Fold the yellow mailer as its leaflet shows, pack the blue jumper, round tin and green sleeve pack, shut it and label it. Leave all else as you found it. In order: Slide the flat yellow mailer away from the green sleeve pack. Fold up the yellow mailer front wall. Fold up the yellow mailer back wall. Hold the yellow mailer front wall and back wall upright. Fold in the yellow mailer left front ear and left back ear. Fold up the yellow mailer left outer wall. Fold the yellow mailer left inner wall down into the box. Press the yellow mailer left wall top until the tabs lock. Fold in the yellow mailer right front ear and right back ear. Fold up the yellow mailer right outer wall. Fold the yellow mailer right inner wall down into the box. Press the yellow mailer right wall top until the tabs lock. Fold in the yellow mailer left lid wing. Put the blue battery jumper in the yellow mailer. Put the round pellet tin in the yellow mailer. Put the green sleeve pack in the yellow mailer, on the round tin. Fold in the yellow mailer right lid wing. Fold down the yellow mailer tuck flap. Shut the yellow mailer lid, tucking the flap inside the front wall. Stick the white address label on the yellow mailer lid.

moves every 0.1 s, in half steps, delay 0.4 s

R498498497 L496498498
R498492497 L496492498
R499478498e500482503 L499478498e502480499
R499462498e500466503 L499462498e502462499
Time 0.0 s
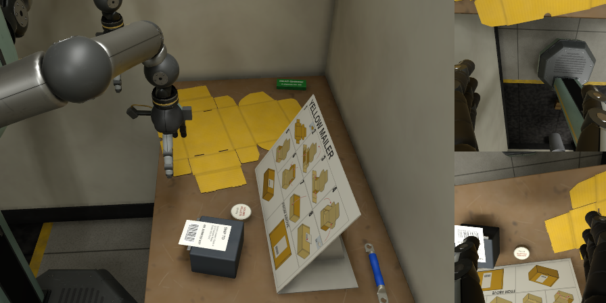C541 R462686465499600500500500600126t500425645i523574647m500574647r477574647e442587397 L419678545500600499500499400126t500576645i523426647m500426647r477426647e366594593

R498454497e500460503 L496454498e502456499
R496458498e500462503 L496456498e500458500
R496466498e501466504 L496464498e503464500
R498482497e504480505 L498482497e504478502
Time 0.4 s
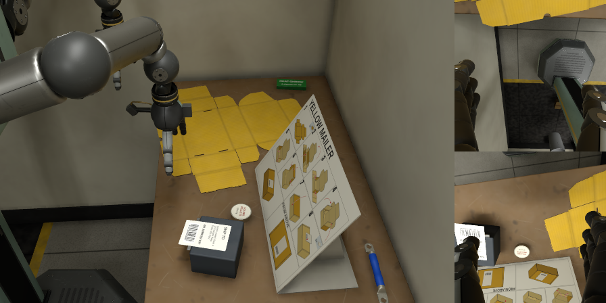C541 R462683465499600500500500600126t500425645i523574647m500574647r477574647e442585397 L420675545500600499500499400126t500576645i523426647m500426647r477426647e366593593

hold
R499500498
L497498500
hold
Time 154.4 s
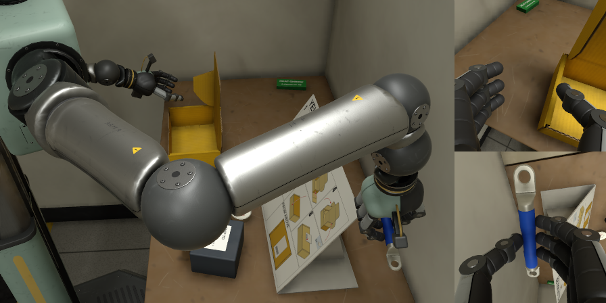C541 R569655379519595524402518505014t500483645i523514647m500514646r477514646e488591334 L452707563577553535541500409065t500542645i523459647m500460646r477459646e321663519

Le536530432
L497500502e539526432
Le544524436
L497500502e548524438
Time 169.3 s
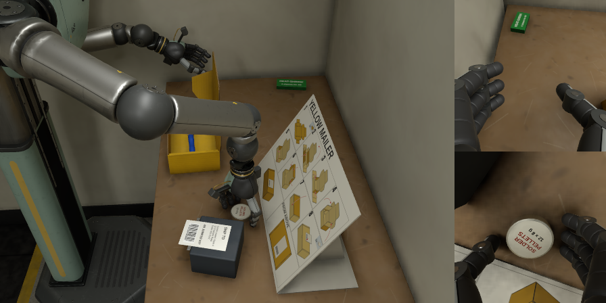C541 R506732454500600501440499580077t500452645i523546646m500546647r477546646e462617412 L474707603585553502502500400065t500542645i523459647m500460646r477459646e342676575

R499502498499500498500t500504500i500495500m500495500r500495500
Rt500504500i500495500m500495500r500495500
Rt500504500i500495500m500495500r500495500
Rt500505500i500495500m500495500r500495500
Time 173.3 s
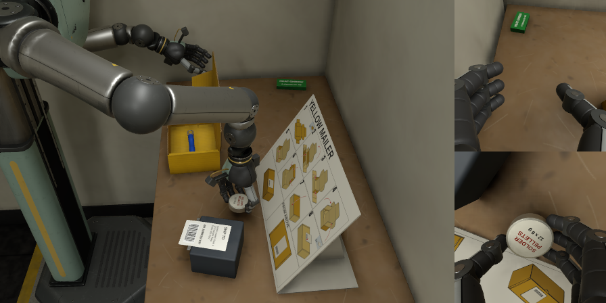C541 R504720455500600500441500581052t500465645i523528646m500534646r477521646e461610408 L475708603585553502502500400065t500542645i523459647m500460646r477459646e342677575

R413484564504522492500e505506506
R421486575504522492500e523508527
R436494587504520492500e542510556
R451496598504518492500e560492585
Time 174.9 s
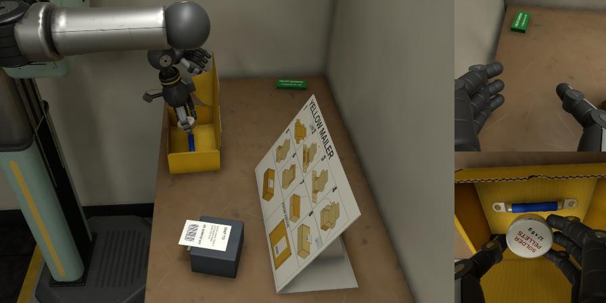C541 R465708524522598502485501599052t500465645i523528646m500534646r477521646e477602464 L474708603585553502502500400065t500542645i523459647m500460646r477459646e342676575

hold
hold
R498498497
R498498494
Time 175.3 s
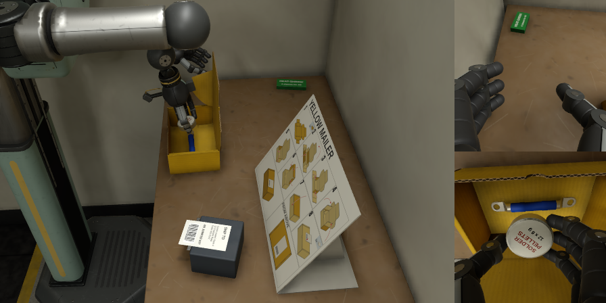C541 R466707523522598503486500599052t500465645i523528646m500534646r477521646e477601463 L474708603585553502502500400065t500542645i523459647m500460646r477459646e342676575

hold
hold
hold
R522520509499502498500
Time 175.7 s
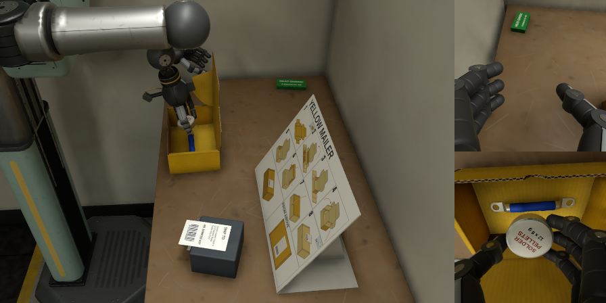C541 R465707524522598503486500599052t500465645i523528646m500534646r477521646e478601463 L474708603585553502502500400065t500542645i523459647m500460646r477459646e342676575

R546542518
R548548516500502500500
R537546512
R521546504
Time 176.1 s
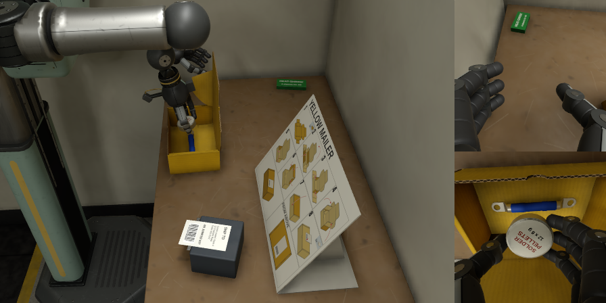C541 R465707523522598503486500599052t500465645i523528646m500534646r477521646e478601463 L474708603585553502502500400065t500542645i523459647m500460646r477459646e342676575

R513546500e496528508
R510546500e496526508
R507542500
R504524499
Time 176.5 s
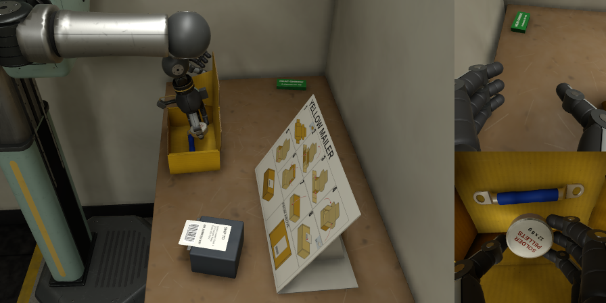C541 R475718527522598502487500599052t500465645i523528646m500534646r477521646e477608465 L475708603584553502502500400065t500542645i523459647m500460646r477459646e342676575

hold
R499498498
hold
hold
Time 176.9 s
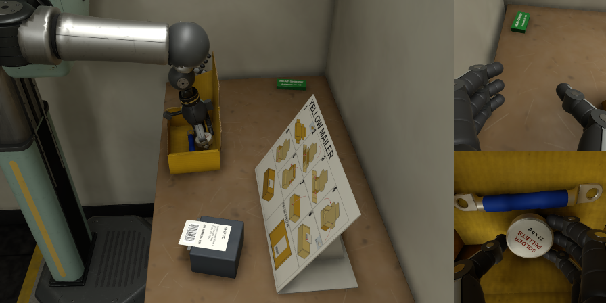C541 R478728528522597503487500599052t500465645i523528646m500534646r477521646e476615466 L474708603585553502502500400065t500542645i523459647m500460646r477459646e342676575

R498500497t500505500i500497500m500497500r500498500
R498502497t500501500i500499500m500499500r500499500
Rt500499500i500501500m500501500r500501500
R496498498 L503498498501500502500
R492474496t500499500i500502500m500501500r500501500 L536496495504500509500
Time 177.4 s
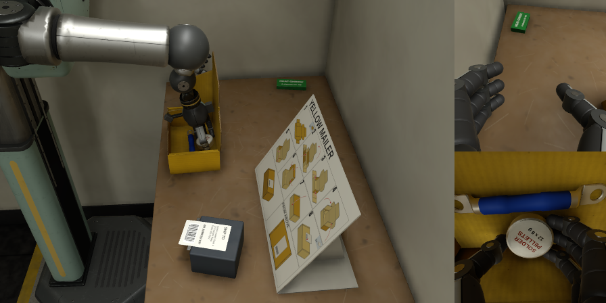C541 R478729528522597503487500599052t500465645i523528646m500534646r477521646e476615466 L474708603585553502502500400065t500542645i523459647m500460646r477459646e342676575

R486448498i500502500m500502500r500502500 L572492493506498518500
R482432496t500495500i500506500m500505500r500506500 L587492492507498522500
R476426491t500492500i500511500m500508500r500513500e504448495 L587494492508498524500
R460432478t500491500i500512500m500509500r500517500 L587492492508498524500
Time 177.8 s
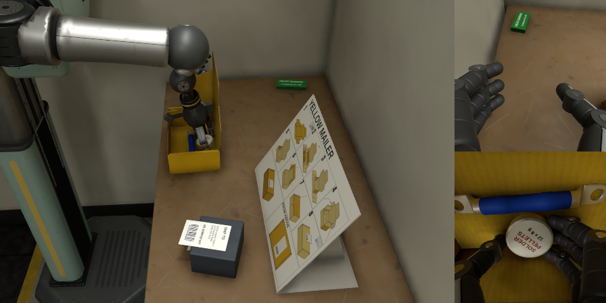C541 R478729527522597503487500599055t500463645i523529646m500535646r477523647e476615466 L475708603584554502502500400065t500542645i523459647m500460646r477459646e342676575

R449446463502500499500t500495500m500505500r500514500 L585492493507498522500e629520530
R459464443504502499500t500498500r500509500 L585494496507498522500e625508533
R476476425507502500500m500499500 L586498497507498522500e626498530
R489484413510500500500t500501500 L589500498506498521500e626490527
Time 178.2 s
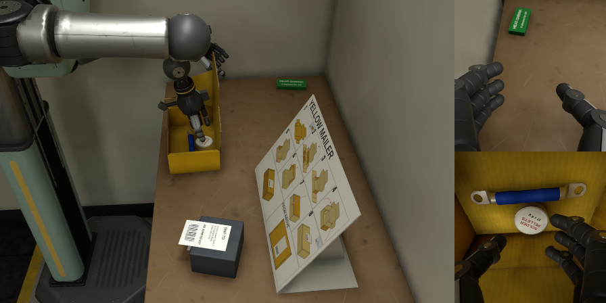C541 R474716527522597503487500599063t500459645i523535646m500539646r477528647e477607464 L493707602575566506503505400065t500542645i523459647m500460646r477459646e364686580

R496486405512500499500 L588500500506498521500e622480525
R497488407512500499500 L585502503503498520500e618470523
R497488407512500499500 L586504504503498520500e617460521
R495488408513500500500 L585504506505498519500
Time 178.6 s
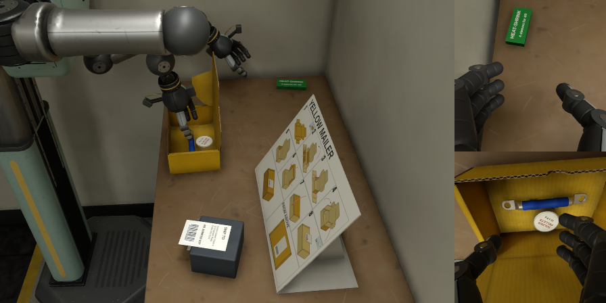C541 R466707515523597506488497599072t500455645i523543646m500544646r477542647e477600452 L512707601562578510503511401065t500542645i523459647m500460646r477459646e392688587

R496488412512500499500 L580502507503498518500
R497492447507500500500 L548500504501498512500
R498498484
R498498501
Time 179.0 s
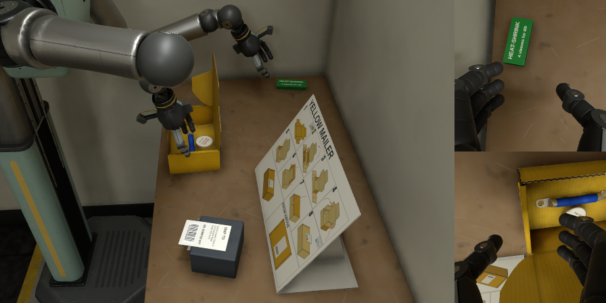C541 R467704495524596515488488599071t500455645i523543646m500544646r477543647e469599422 L531709602548587513503514401065t500542645i523459647m500460646r477459646e418682592

R498498504 L498500504
hold
hold
hold
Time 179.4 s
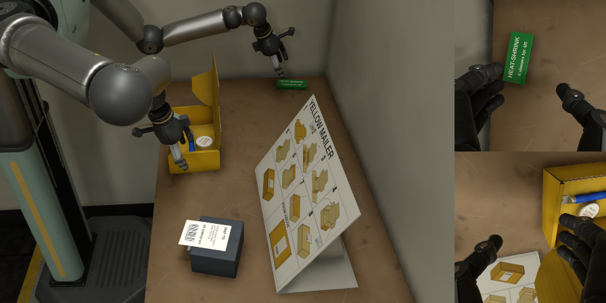C541 R466703482524595521487482598071t500455645i523543646m500543646r477543647e456600401 L542709603540590516503516401065t500542645i523459647m500460646r477459646e432675593

hold
L496498498
hold
hold
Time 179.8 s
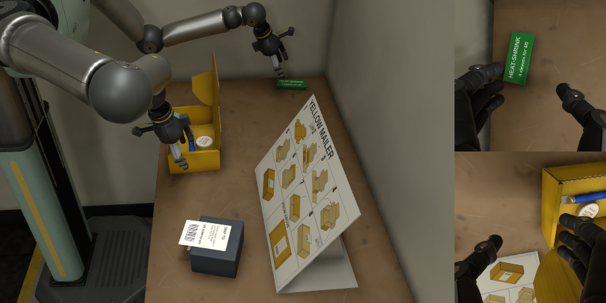C541 R466703483524595520488483598071t500455645i523543646m500543646r477543647e456600401 L542710604540590515503516401065t500542645i523459647m500460646r477459646e432675593

hold
L514516515499504508500
L530536530495506516500
L537544535495506519500
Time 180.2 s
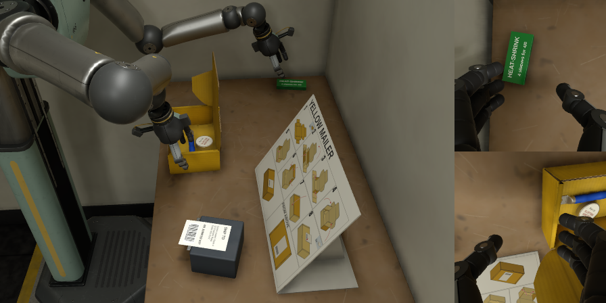C541 R466703483524595520488483598071t500455645i523543646m500543646r477543647e456600401 L542710603540590515503516401065t500542645i523459647m500460646r477459646e432675593

L533544533495506519500
L525538526495506514500
L519536518497504510500
L510534510499502506500
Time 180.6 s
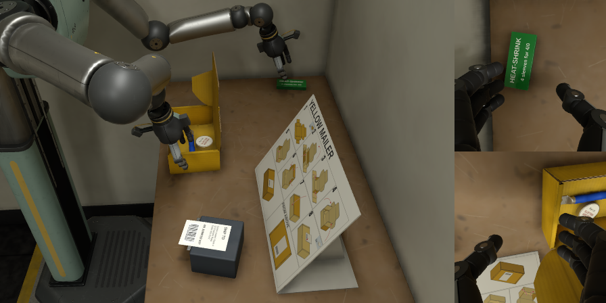C541 R466703483524595520488483598071t500455645i523543646m500543646r477543647e456600401 L546715607533594512499513401065t500542645i523459647m500460646r477459646e437672593

L506532505
L504534502
L506530501
L501518502
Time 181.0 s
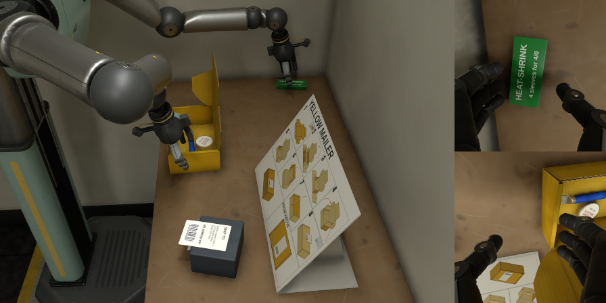C541 R466703483524595520488483598071t500455645i523543646m500543646r477543647e456600401 L552724613523597508494510401065t500542645i523459647m500460646r477459646e449661596

hold
hold
hold
L497498500t500498500i500502500m500502500r500502500
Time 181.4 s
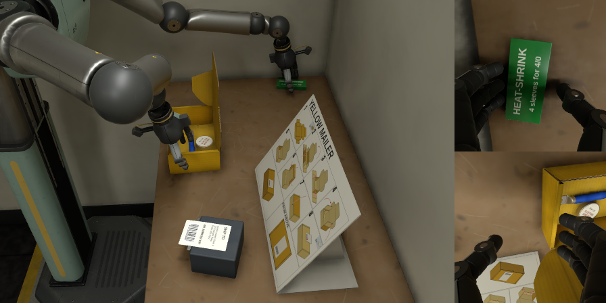C541 R466703483524595520488483598071t500455645i523543646m500543646r477543647e456600401 L553732613523597508494510401065t500542645i523459647m500460646r477459646e452657596

L498500501t500495500i500505500m500505500r500505500
hold
Lt500495500i500505500m500505500r500505500
Lt500495500i500505500m500505500r500505500
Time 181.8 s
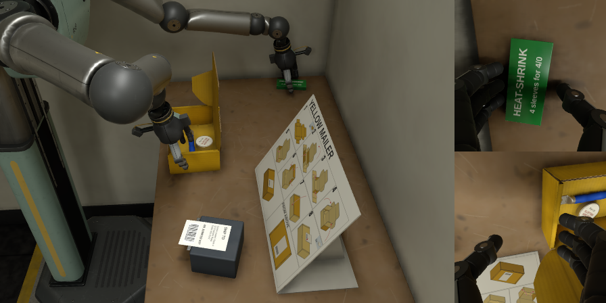C541 R466703483524595520488483598071t500455645i523543646m500543646r477543647e456600401 L553732613523597508494510401065t500542645i523459647m500460646r477459646e453657596

Lt500495500i500505500m500505500r500505500
Lt500495500i500505500m500505500r500505500
Lt500495500i500505500m500504500r500505500
Lt500495500i500505500m500505500r500505500
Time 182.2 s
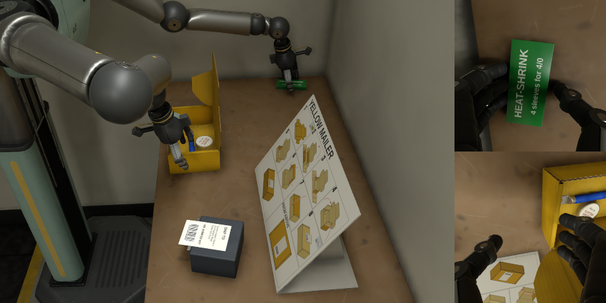C541 R466703483524595520488483598071t500455645i523543646m500543646r477543647e456600401 L553732614523597508494510401056t500538645i523464647m500465646r477464646e453657596

L496498501t500501500i500505500m500499500r500499500
Lt500501500i500506500r500499500
Li500506500
Li500506500
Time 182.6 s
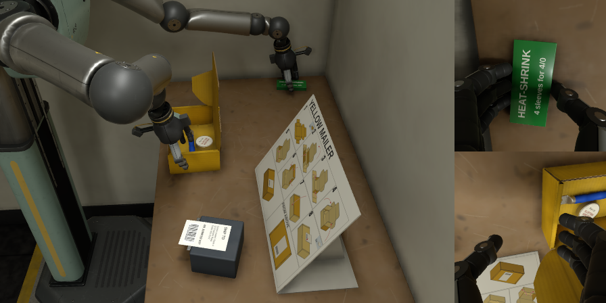C541 R466703483524595520488483598071t500455645i523543646m500543646r477543647e456600401 L553732614523597508494510401047t500534645i523470647m500469646r477469646e453657596

Li500506500
Li500507499
Li500507499
L495490496i500507499
L490470493i500507499
L483452488500500497500t500496499i500502499m500501500r500502500
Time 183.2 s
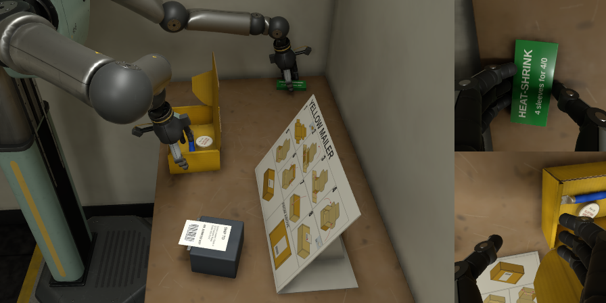C541 R466703483524595520488483598071t500455645i523543646m500543646r477543647e456600401 L553732614523597509494510401050t500536645i523475648m500468646r477468647e453657596

L473444481500498493500t500492499i500503499m500503500r500503500
L459444473500496487500t500488497i500504498m500505499r500505499
L450444468501496484500t500490498i500506498e436558486
L442450464501496482500t500491498i500510497m500505499r500505499e432554484
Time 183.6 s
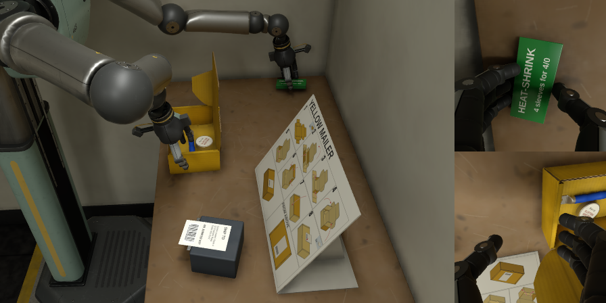C541 R467703483524595520488483598071t500455645i523543646m500543646r477543647e456600401 L552728613524597509494510401051t500536645i523479647m500468646r477468647e451659596

L435454464500496480500t500492499i500511497m500503500r500506499
L429460466499498483500
L423464468499498483500i500511497
L417468468497498482500
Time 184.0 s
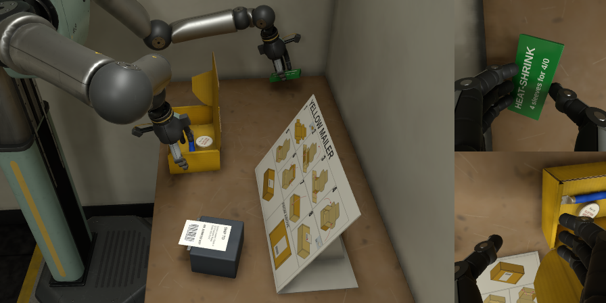C541 R466703483524595520488483598071t500455645i523543646m500543646r477543647e456600401 L544716606533594510497511401042t500532644i523477647m500472646r477471646e439671593

L417470470497498482500
L436476476497498487500
L470488487
hold
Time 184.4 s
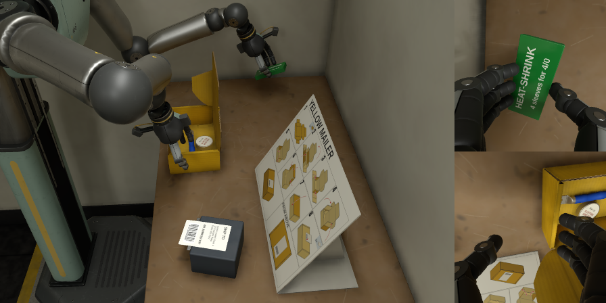C541 R466703483524595520488483598071t500455645i523543646m500543646r477543647e456600401 L529707598546588510501511401040t500532645i523478647m500474646r477472646e420682587

L501502502
hold
hold
L506518501503498513500
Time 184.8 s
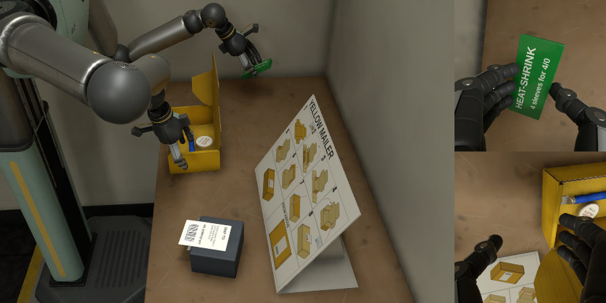C541 R466702483524595520488483598071t500455645i523543646m500543646r477543647e456600401 L518703594553584510503510401040t500532645i523478647m500475646r477472646e406687583

L517540502506496528500
L522548503507494532500
L522546503507494532500
L520546503507494532500
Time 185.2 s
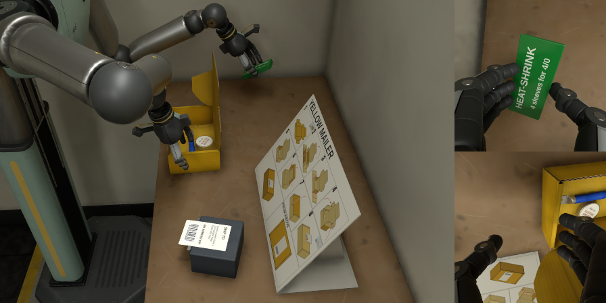C541 R466703483524595520488483598071t500455645i523543646m500543646r477543647e456600401 L518704594551585510503510401040t500532645i523478647m500475646r477472646e406687583

L517544502507494532500
L514542502505496526500
L511542502505496519500
L506542501501498512500
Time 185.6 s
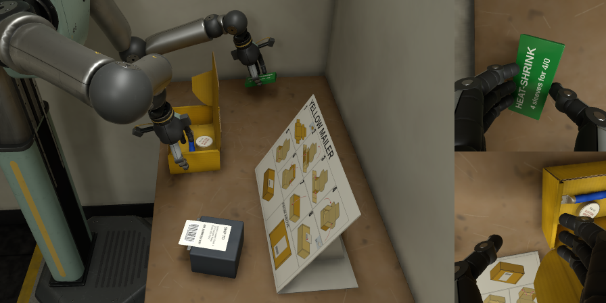C541 R467703483524595520488483598071t500455645i523543646m500543646r477543647e456600401 L523715595528595516504516401040t500532645i523478647m500475646r477472646e418683588

L500536500
L497520500500500500500
hold
L500498500
